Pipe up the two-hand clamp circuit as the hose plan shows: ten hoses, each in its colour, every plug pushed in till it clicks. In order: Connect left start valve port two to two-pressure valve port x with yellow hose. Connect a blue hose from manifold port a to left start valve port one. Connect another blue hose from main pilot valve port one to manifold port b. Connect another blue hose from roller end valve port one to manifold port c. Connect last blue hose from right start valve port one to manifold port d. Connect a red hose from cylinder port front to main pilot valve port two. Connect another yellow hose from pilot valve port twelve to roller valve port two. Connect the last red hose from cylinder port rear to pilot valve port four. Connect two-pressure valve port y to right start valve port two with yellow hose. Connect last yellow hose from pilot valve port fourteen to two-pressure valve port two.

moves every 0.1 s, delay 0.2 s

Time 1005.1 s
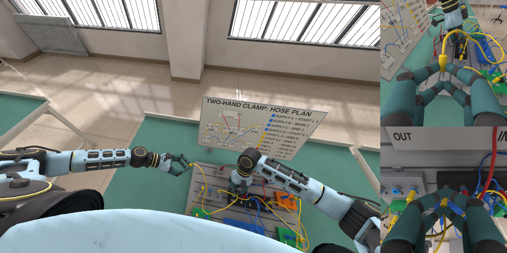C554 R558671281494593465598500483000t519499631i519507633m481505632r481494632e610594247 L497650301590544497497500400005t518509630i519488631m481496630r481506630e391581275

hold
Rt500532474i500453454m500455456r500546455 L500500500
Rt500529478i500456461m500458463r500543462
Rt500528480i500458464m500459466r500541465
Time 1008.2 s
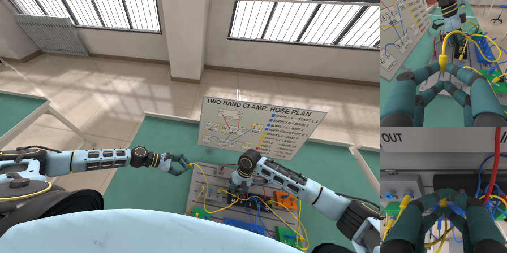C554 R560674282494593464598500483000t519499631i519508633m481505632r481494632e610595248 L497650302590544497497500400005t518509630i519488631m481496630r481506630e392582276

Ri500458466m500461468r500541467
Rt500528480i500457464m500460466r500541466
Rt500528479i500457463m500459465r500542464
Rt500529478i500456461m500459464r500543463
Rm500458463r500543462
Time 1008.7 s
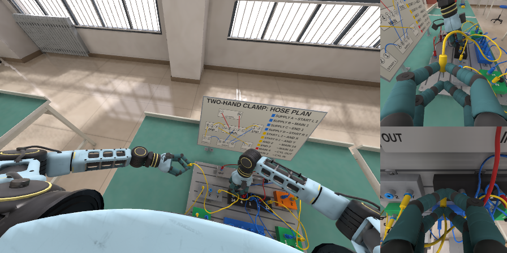C554 R560674282494593463598500483000t519499630i519508633m481505631r481494632e610595248 L497650302590544497497500400005t518509630i519488631m481496630r481506630e392582276

Rt500530478i500455459m500457462r500544461
Rt500530477i500454458m500457461r500545460
Rt500531476i500454456m500456459r500545458
Rt500531475i500453455m500456458r500546457
Rt500532475i500453454m500455457r500546456
Rt500532474i500452452m500455455r500547454
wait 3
R502506498 Lt501485493i499529483
R502504498
R502501498
R501499499i500453454m500455456r500546455
R501499499t500523483i500461468m500464470r500538469
Rt500503495i500484489m500488491r500515490
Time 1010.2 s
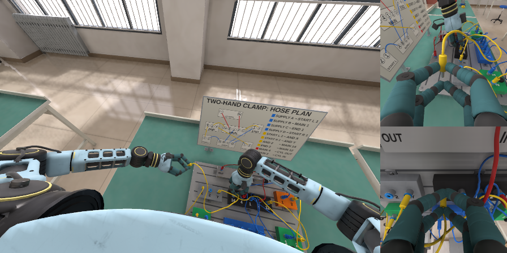C554 R560674281494593464598500483000t519499630i519508633m481505631r481493632e610595247 L497650301590544497497500400005t519509630i519488631m481496630r481506630e392581275

Rt500488500i500505497m500508499r500495498
R500500499t500487501i500508499m500510500r500491499
Rm500511501r500491500
Rr500493500
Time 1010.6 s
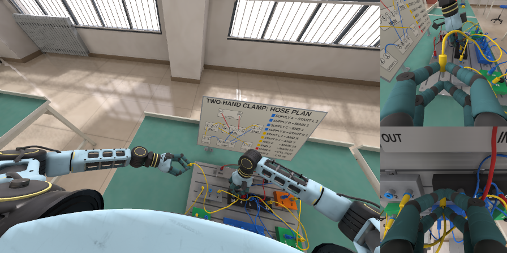C554 R560674281494593465598500483003t519490630i519510630m481510630r481489631e610595247 L497650301590544497497500400005t519509630i519488631m481496630r481506630e391581275

Rm500503500r500498500
R500498499i500501500m500499500
R501492501m500499500r500501500
R501483505m500499500r500501500
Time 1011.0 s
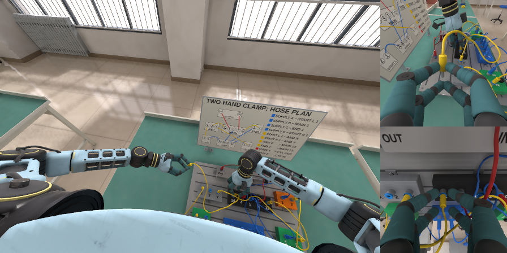C554 R559673281494593465598500483014t519485631i519515631m481516631r481484631e610595247 L497650301590544497497500400005t519509630i519488631m481496630r481506630e391581275

R502470509501498500500
R501459512504494500500
R499451515509484500500
R497448517513474500500 L501499499
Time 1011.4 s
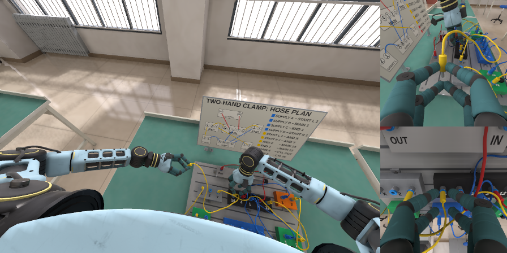C554 R560666283495594466599500484014t519485631i519515631m481515631r481484631e612592248 L497650301590544497497500400005t519509630i519488631m481496630r481506630e391581275

R495451518516464501500 L507497500500500502500
R494456519516460502500 L515494503500500505500
R494463518514459503500 L525491506501501509500
R496468517513462505500 L533489508501501512500
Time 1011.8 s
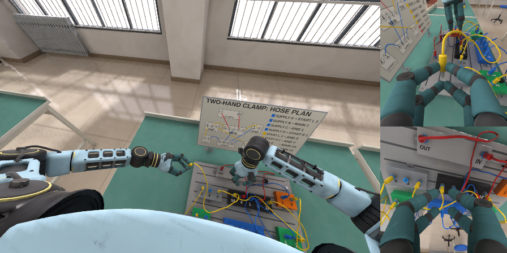C554 R559648290502598482598501517014t519485631i519515631m481515631r481485631e615586250 L498649301589545497497500400005t519509630i519488631m481496630r481506630e393581278

R498473514511466506500 L538487508501501513500
R499477512510471507500 L537486508501501513500
R499479510509474508500 L532487510501501514500e582422568
R500480509509475509500 L530489512501501515500
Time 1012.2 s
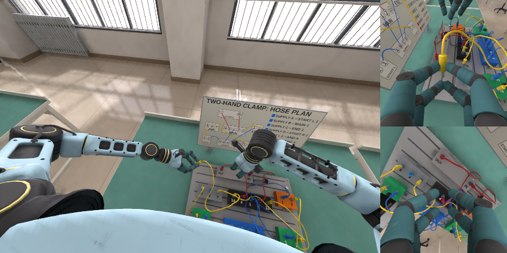C554 R557637297501600499580500560014t519485631i519515631m481515631r481485631e618581251 L511646304583556496496500400005t519509630i519488631m481496630r481506630e407567300

R501477512511472513500 L538487514502501518500
R502474515513468519500 L548484515502502521500
R504473519514468526500 L552482515502502522500
R507474521513470531500 L549483512502501520500
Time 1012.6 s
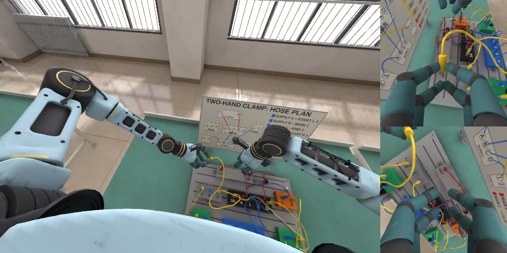C554 R556628302482598509551501586014t519485631i519515631m481515631r481485631e623575245 L526641309569573495493500400005t519509630i519488631m481496630r481506630e440541314

R507478521512475532500 L539486508502501515500
R506481520510480531500 L527490505502501510500e535490488
R504486517507485526500 L513494503501500505500
R502490513504489519500
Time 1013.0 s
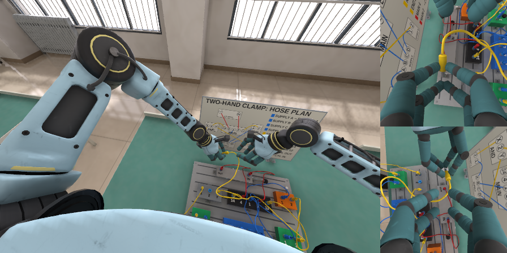C554 R557620309444582510518501598014t519485631i519515631m481515631r481485631e625569238 L539636314552585496492500400005t519509630i519488631m481496630r481506630e463529309

R500495507502494511500
hold
L500500498
hold
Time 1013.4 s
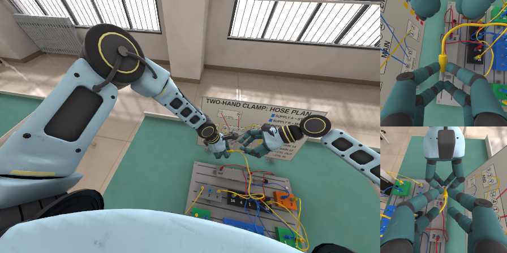C554 R558617313430571506508500600014t519485631i519515631m481515631r481485631e625571238 L541636314550586496492500400005t519509630i519488631m481496630r481506630e465529308

hold
hold
hold
L497499499
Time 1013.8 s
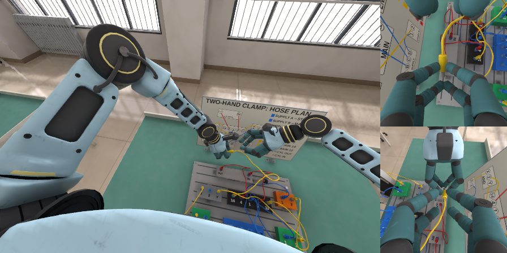C554 R558617313430571506509500600014t519485631i519515631m481515631r481485631e625571238 L541636314550586496492500400005t519509631i519488631m481496630r481506630e465529309

R498500499 L497499499
hold
L498500499
R498499499
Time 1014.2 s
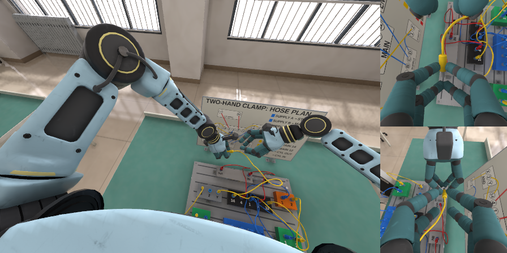C554 R558617313430571506509500600014t519485631i519515631m481515631r481485631e625571238 L541636314551586496492500400005t519509631i519488631m481496630r481506630e465529309

hold
hold
hold
hold
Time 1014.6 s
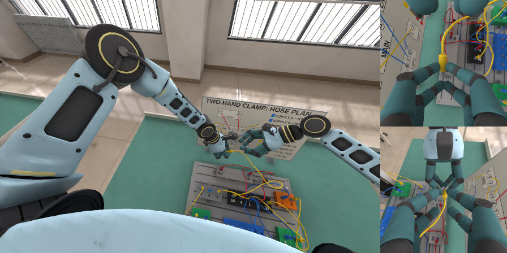C554 R558617313430571506509500600014t519485631i519515631m481515631r481485631e625571238 L541636314551586496492500400005t519509631i519488631m481496630r481506630e465529309

hold
hold
hold
hold
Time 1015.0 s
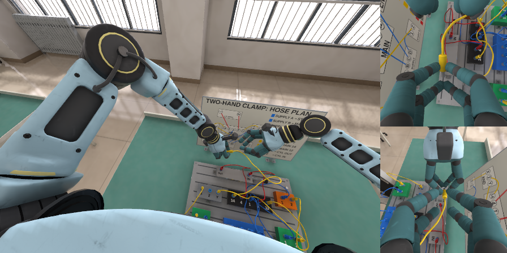C554 R558617313430571506509500600014t519485631i519515631m481515631r481485631e625571238 L541636314551586496492500400005t519509631i519488631m481496630r481506630e465529309

hold
hold
hold
R495505499500499500500
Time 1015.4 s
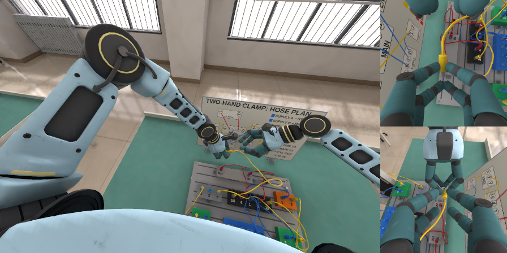C554 R558617313430571506509500600014t519485631i519515631m481515631r481485631e625571238 L541636314551586496492500400005t519509631i519488631m481496630r481506630e465529309

R490510500499499499500e497505508 Li501529483
R485516501499498498500 Li501529483
R483518503500498498500 Li501529483
R484518502 Li501529483
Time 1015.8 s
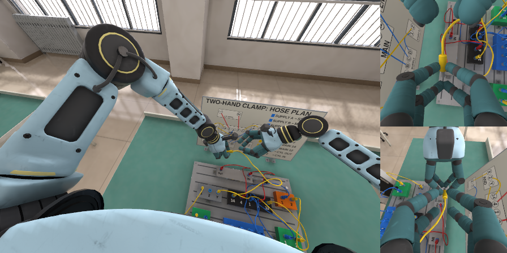C554 R556619313430571505508500600014t519485631i519515631m481515631r481485631e624573241 L541636314550586496492500400005t519509631i519488631m481496630r481506630e465529309

R486515500500499499500 Li501529483
R489511499 L499499499i501529483
R492509499 Li501529483
R494506499 Li501529483
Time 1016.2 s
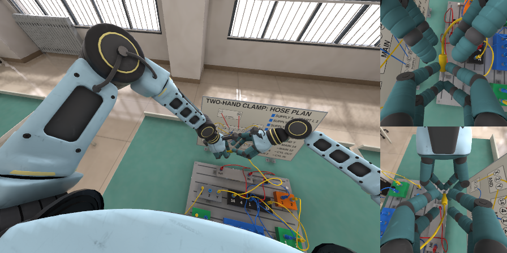C554 R551626314431572503505501600014t519485631i519515631m481515631r481485631e622577243 L541636314551586496492500400005t519509631i519488631m481496630r481506630e465529308

Li501529483
Li501529483
Rt500505500i500495500m500495500r500505500 Li502529483
Li502529483
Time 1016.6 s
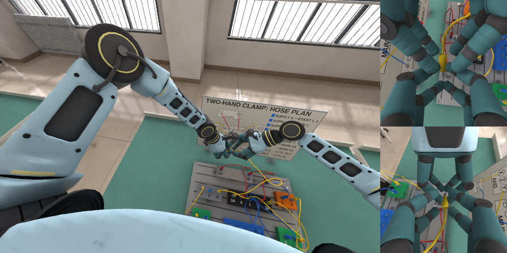C554 R549628314431572503506501600014t519485631i519515631m481515631r481485631e622578244 L541636314551586496492500400005t519509631i519488631m481496630r481506630e465529309

Rt500505500i500495500m500495500r500505500 Li502529483
Rt500505500i500495500m500495500r500505500 Li502529483
Rt500505500i500495500m500495500r500505500 Li502529483
Rt500505500i500495500m500494500r500505500 Li502529483
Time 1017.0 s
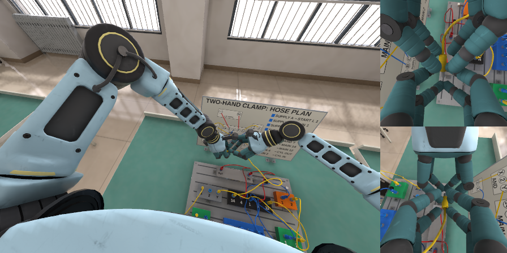C554 R549628314431572503506501600003t519491631i519510631m481511631r481490631e622578244 L541636314551586496492500400005t519509631i519488631m481496630r481506630e465529309

Rt500505500i500495500m500500499r500505500 Li502529483
Rt500506500i500494500m500500499r500506500 Li502528483
Ri500493499r500507499 Li502528483
Rt500503499i500496498m500496499r500503499 Li502529483
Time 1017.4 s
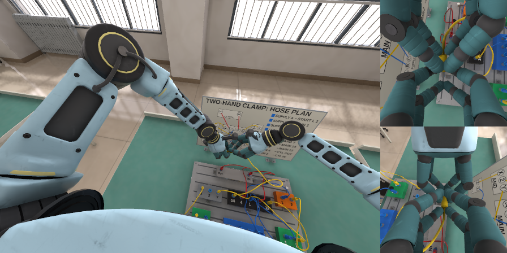C554 R550628314431572503506501600000t519495632i519508632m481511632r481493632e622578244 L541636314550586496492500400005t519510631i519488631m481496630r481506630e465529309

Rt500509496i500487494m500486495r500511495 Li502529483
Ri500486494 Li502529483
Rt500509496 Li502529483
Ri500487494 Li502529483
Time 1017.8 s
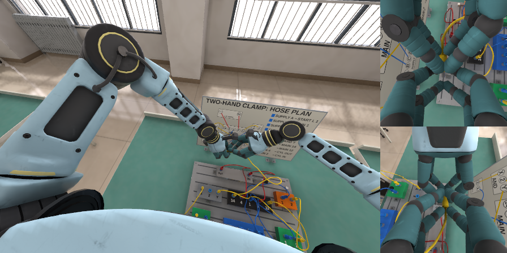C554 R550628314431572503506501600000t519496632i519507633m481512632r481494632e622577244 L541636315550586496492500400005t519510631i519488631m481496630r481506630e465529309

Li502529483
Li502529483
Li502529483
Li502529483
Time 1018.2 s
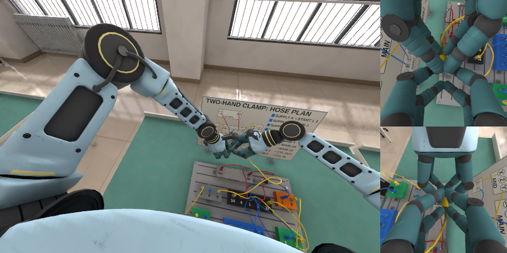C554 R550628314431572503506501600000t519496632i519507633m481512632r481495632e622577244 L541636315550586496492500400005t519510631i519488631m481496630r481506630e465529309

Li502529483
Li502529483
Li502529483
Li502529483
Li502529483
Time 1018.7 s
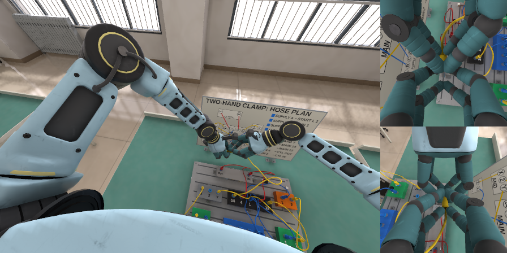C554 R550628314431572503506501600000t519496632i519507633m481512633r481495632e622577244 L541636315550586496492500400005t519510631i519488631m481496630r481506630e465529309

Li502529483
Li502529483
Li502529483
Lt499485493i502527484m500523485r500477486
Lt500493497i501514494m500512494r500488494
Lt500501500i500499500m500499500r500501500
Rt500509495i500486493m500485494r500512494 Lt501502500i500498500m500498500r500502500
Rt500508496i500487494m500486495r500511495 Lt500504500i500496500m500496500r500504500
Lt500508500i500492500m500489500r500510500
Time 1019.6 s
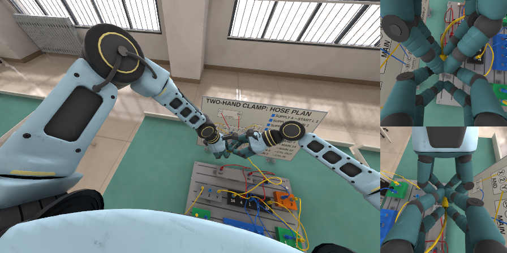C554 R550628314431572503506501600000t519496632i519507633m481512633r481495632e622578244 L541636315551586496492500400008t518511631i519486631m481494631r481507630e465529309

Lt500509500i500492500m500489500
Rt500509495i500485493m500485493r500512494 Lt500505500i500497500m500490500r500508500
Rt500510495i500484492m500484492r500514493 Li500501500
Rt500511495i500483492m500482492r500515493 L495497499i500502500
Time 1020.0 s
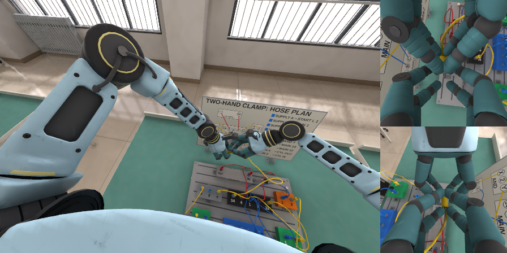C554 R549628314431572503506501600000t519496632i519507633m481512633r481495632e622578244 L541636314551586496492500400025t519520631i519479631m481484631r481517630e465529309

Rt500512495i500482491m500481492r500516492 L488492500
Rt500513494i500480490m500480491r500517491 L477491498500500499500
Rt500513493i500479489m500479490r500518490 L465494494500500496500
R497499498500501499500t500514492i500478488m500477488r500520489 L460500489499501493500
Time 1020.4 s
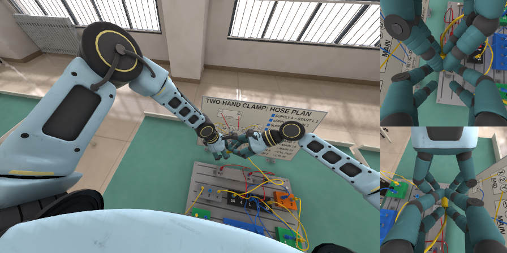C554 R549628314431572503506501600000t519496632i519507633m481512633r481495632e621578244 L539634315551586496492500400023t519520631i519481631m481481631r481518630e461527309

R496500497500503497500t500515492i500477487m500476488r500521488 L463506486499501492500
R496501496500505496500t500515492i500476486m500475487r500522487 L468511486499501492500e458520511
R496502496500505496500t500516491i500474485m500474486r500523486 L470514486499500492500
R494504494499508493500i500473484m500473485r500524485 L464517484499500491500
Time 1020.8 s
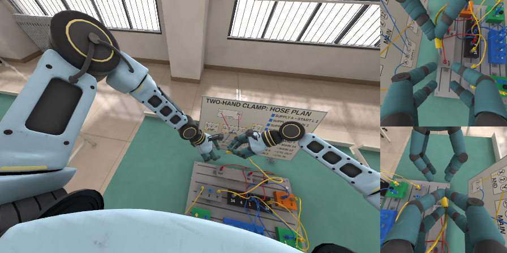C554 R549628313433574505508500600000t519497632i519507633m481511633r481495632e622577243 L526635311557582496492500400022t519520631i519481631m481481631r481518630e449527311

R488507489497514487500t500517490i500472483m500472484r500525484 L453522479499501487500
R484509486495520483500t500518490i500471483m500471484r500526484 L446525476498501485500
R481510484494524481500t500519489i500470481m500470482r500527482 L445525475498501484500
R480511484493525480500i500469480m500469481r500528481 L449524477498500485500
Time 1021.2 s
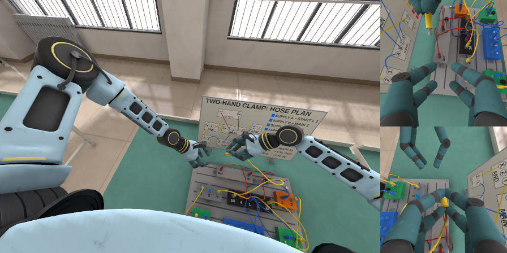C554 R547630311443581511521501598000t519497631i519507633m481511633r481495632e622576243 L513641305568573494491500400022t519520631i519481631m481481631r481518630e421545311

R482511485492525481500t500520488i500468479m500468480r500529481 L451523479499500487500e420568421
R485512487490525482500t500521487i500467478m500467479r500530479 L451524481499500489500e440550420
R487513487489525483500i500466477m500466478r500531478 L452523482499500489500
R486516485486528483500t500522486i500465476m500465477r500532477 L454522482499500488500
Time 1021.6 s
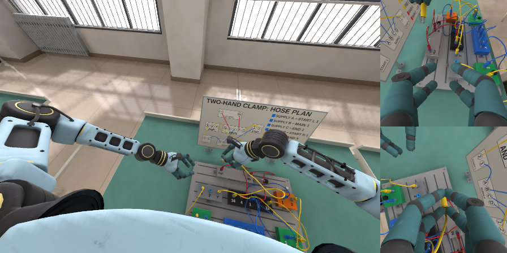C554 R541635305471594517553501585000t519497631i519507632m481511632r481495632e618582250 L495650295581559492491500400022t519519631i519481631m481481631r481518630e393569286

R483519482483532482500t500523485i500464474m500464476r500533476 L456521482499500487500e484516454
R481522479480535483500m500463475r500534475 L463517485499500488500e491513466
R481524476478537485500t500524484i500463472m500462474r500535474 L472513489500499491500e495510477
R482528474478536488500i500462471m500462473r500535473 L485508493500499494500e498506488
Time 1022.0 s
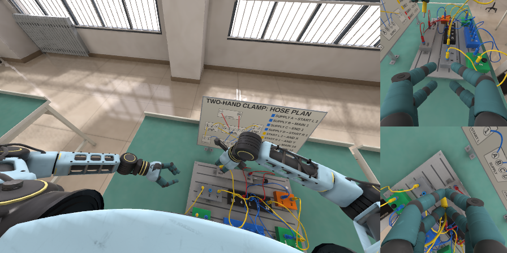C554 R537641300493600506577501563000t519497631i519507632m481511632r481495632e605591261 L480657289587548491490500401022t519520631i519481631m481481631r481518630e385576268

R484532474479534491500t500525483i500461470m500461472r500536472 Le500504495
R487537478482528495500t500526483i500460469m500460471r500537471
R491540482487520497500t500526482i500459468m500460470r500538470
R494537487492512499500t500527481i500459466m500459468r500539468
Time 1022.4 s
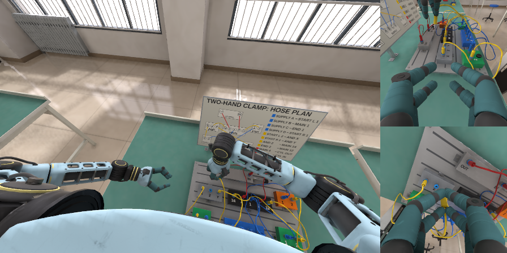C554 R531652291505598479597500524000t519498631i519507632m481510632r481495631e593600263 L475660287590542492491500400022t519519631i519481631m481481631r481518630e386577265

R496529491496506500500i500458465m500458467r500539467
R498518495499503500500t500528480i500457464m500458466r500540466
R499508497t500529479i500457463m500457465r500541465
Rt500529478i500456461m500456463r500541463
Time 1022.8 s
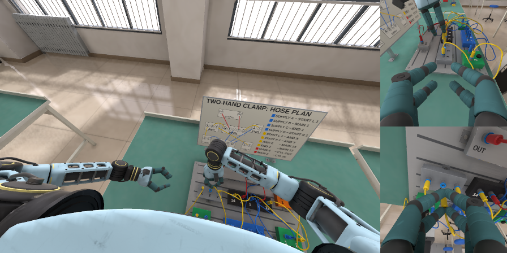C554 R528665286503595468600500509000t519498631i519507632m481510632r481495632e589604260 L475660287590542492491500400022t519519631i519481631m481481631r481518630e385577265

Rt500530478i500455460r500542462
Rt500530477i500455459m500455461r500543461
Ri500454457m500455460r500543459
Rt500531476i500454456m500454459r500544458
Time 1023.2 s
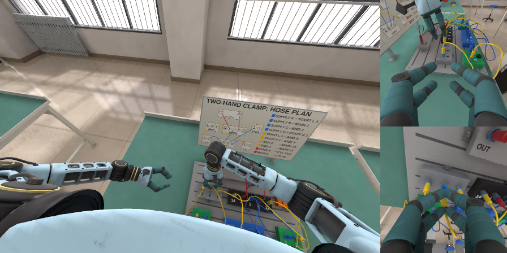C554 R528666286503595469600499508000t519498631i519507632m481510632r481495631e589604260 L475660287590542492491500400022t519519631i519481631m481481631r481518630e385577265

Rt500532475i500453455m500453458r500544457
R503499499t500532474i500453453m500453456r500545455 L502500498
L503500497
hold
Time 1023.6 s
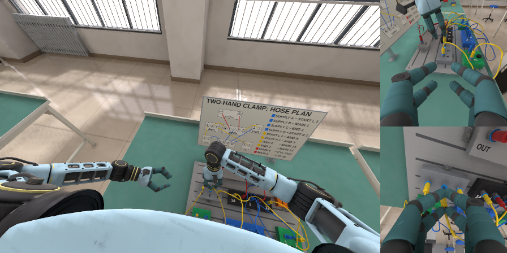C554 R528666286503595469600500508000t519498631i519507632m481510632r481495631e589604260 L475660287590542492491500400022t519519631i519481631m481481631r481518630e386577265

hold
hold
hold
hold
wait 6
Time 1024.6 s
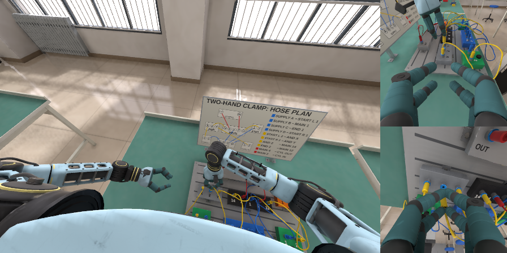C554 R529665286503595469600500508000t519498630i519507633m481510632r481495631e589604260 L475660287590542492491500400022t519519631i519481631m481481631r481518630e386577265

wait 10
R502506500498500500500
R503512501497500500500
R503513501497500500500
R502511500e498499503
R500508499
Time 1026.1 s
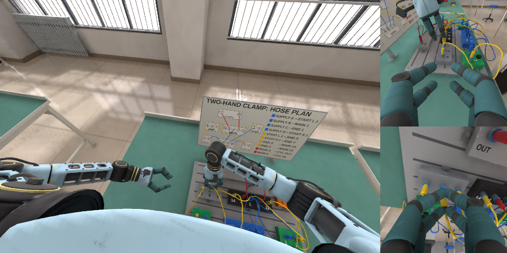C554 R529669287503594466600500508000t519498630i519507633m481510632r481495631e588604260 L475660287590542492491500400022t519519631i519481631m481481631r481518630e386577265

R499506499
R499504499
hold
hold
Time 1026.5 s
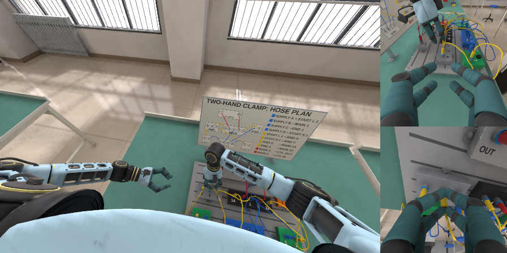C554 R529671287503594466600500508000t519498630i519507633m481510632r481495631e587604261 L475660287590542492491500400022t519519631i519481631m481481631r481518630e386577265

hold
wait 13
R500501498
R498502498
R498504498
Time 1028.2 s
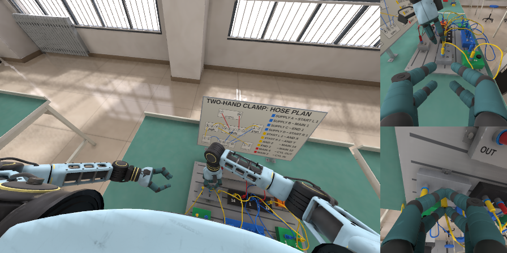C554 R529671287503594466600500508000t519498630i519507633m481510632r481496631e587604261 L475660287590542492491500400022t519519631i519481631m481481631r481518630e386577265

R499506499
R500507499
R501508499
R501508499
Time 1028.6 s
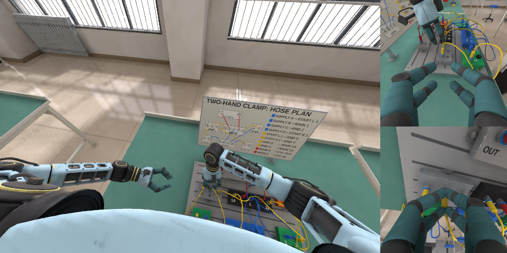C554 R528673287503594465600500508000t519498630i519507633m481510632r481496631e586604261 L475660287590542492491500400022t519519631i519481631m481481631r481518630e386577265

R502509498
R502511498t499530477i500454457m500455460r500543460
R502512498t499527481i500457464m500458467r500539467 L501499500
Rt500525483i500460468m500461471r500537471
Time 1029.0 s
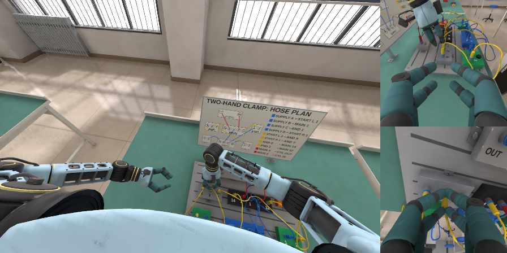C554 R528674287503594465600500508000t519498630i519507633m481510632r481496631e585605261 L475660287590542492491500400022t519519631i519481631m481481631r481518630e386578265

Rt500522486i500464474m500465476r500533476
Rt500519490i500468480m500470482r500528482
Rt500515492i500474484m500475486r500523486
Rt500511495i500480490m500480491r500517491
Rt500508497i500486494m500486495r500511495
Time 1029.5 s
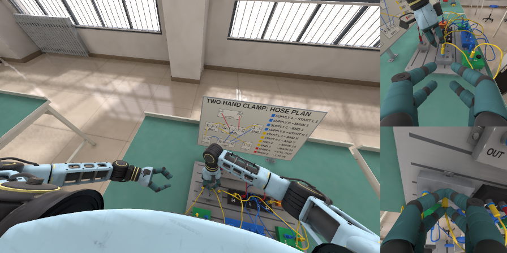C554 R528675287503593465600500509000t519497632i519507633m481511632r481495631e585605262 L475660287590542492491500400022t519519631i519481631m481481631r481518630e386577266

Rt500507497i500487494m500487495r500510496
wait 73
R502504498
R502502498
R502499498
R502497498r500510496
Rt500503497i500492495m500491496r500505497
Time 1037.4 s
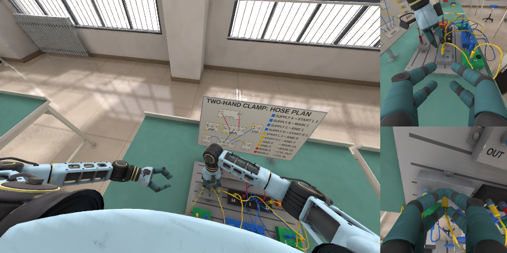C554 R528674287503594465600500508000t519497632i519508633m481512632r481495631e585605261 L475660287590542492491500400022t519519631i519481631m481481631r481518630e386577265

Rt500495499i500501497m500498498r500497499
Rt500489499i500507498m500503499r500491500
Rt500490500i500507499m500504499r500491500
R500499499m500505500r500492500
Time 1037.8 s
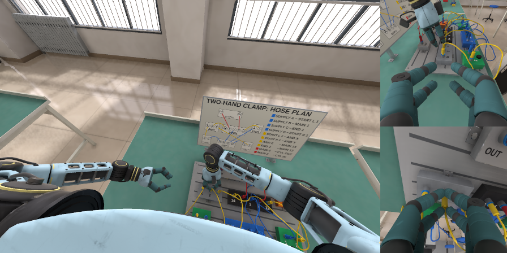C554 R528674287503594466600500508001t519492631i519509631m481511631r481492631e586605260 L475660287590542492491500400022t519519631i519481631m481481631r481518630e385577265

Rm500503500r500496500
Rm500501500
R501499500 L501499500t500506500i500493500m500493500r500507500
R501491502 L500494506t500518500i500481500m500481500r500519500
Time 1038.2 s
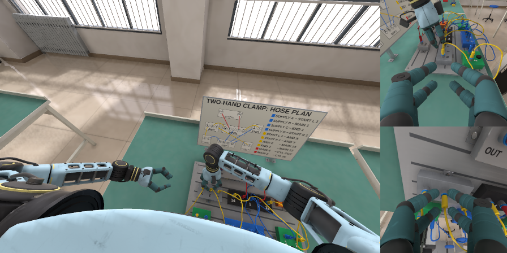C554 R528674287503594466600500508013t519485631i519514631m481516631r481485631e586605261 L475660287590542492491500400022t519519631i519481631m481481631r481518630e386577265

R500482505t500494500i500506500m500505500r500494500 L498486514e497494499
R500470507t500482500i500518500m500517500r500482500 L495474526t500512500m500487500r500514500e495489499
R500463509t500482500i500518500m500518500r500482500 L493464537t500505500
R500463507i500514500 L492455547
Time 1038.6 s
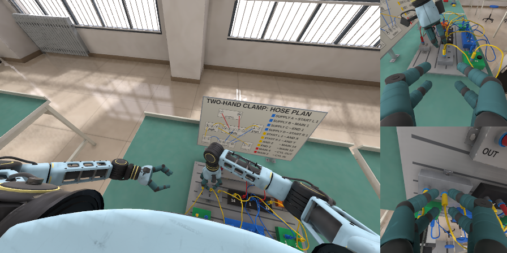C554 R528670288503594466600500508019t519482631i519517631m481517631r481482631e586604262 L475657290590542492491500400053t519535631i519466631m481466631r481534631e384575265

R500468505499500500500 L491448554
R501472502 L491445558500500500500
R502473501e504492508 L490444558
R504473501e507488511 L491448553
